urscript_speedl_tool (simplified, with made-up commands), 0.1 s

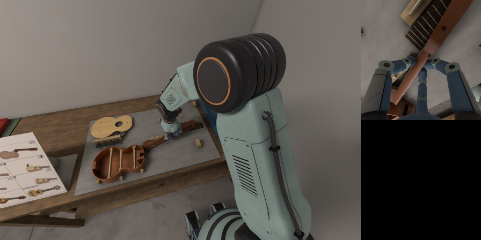R -46 615 411, 2 99 10, 50 8 -86, 15, tips 0 -19 146, 9 10 143, -10 10 143. Base. Camera 667, 0 77 64, 100 0 0

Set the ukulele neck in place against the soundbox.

speedl(in_tool([0.002, -0.002, -0.021, 0.00, 0.00, 0.00]), a=5)
rq_move(255)
set_thumb([0.000, 0.018, -0.007])
set_index([-0.005, -0.011, 0.010])
set_middle([0.003, -0.011, 0.003])
set_base([0.000, 0.000, 0.00])
